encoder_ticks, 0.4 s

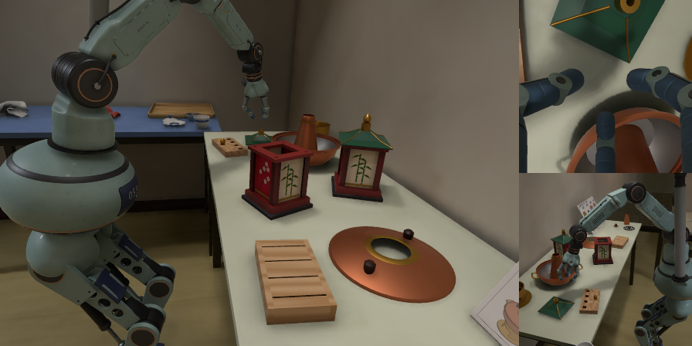R joints -44 36 85 -9 36 50, 447 447 145, 21 22 -95, 98 -5 20, 42, tips 0 -29 147, 25 14 147, -25 15 147. Torso joints 247. Base. Camera 336 -851 411, 9 92 -37, 100 -7 5
1550,2452,3010,1948,2457,2618,42,0,-29,147,25,14,147,-25,15,147,247,0,0,2048

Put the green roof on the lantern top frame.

1506,2605,2781,1957,2563,2732,42,0,-28,146,25,15,147,-25,15,147,247,0,0,2048
